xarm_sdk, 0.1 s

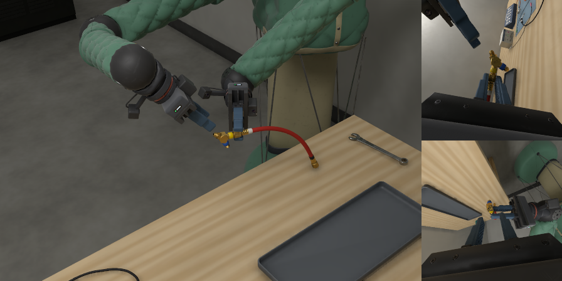R 814 -406 1039, -17 63 -76, -96 -27 0, 34. L 789 -335 985, 100 -8 -3, -3 -1 -100, 15. Camera 1721 -398 1663, -80 0 -60, 4 100 -5
right.set_servo_cartesian([813.7, -406.3, 1039.4, -179.9, 40.8, -74.4])
right.set_gripper_position(265)
left.set_servo_cartesian([789.5, -334.9, 985.0, -91.7, -0.6, -94.4])
left.set_gripper_position(118)

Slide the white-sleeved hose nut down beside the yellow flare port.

right.set_servo_cartesian([819.8, -424.7, 1074.1, -179.9, 40.8, -74.4])
left.set_servo_cartesian([801.3, -334.7, 975.2, -99.6, -4.1, -93.9])
left.set_gripper_position(1)
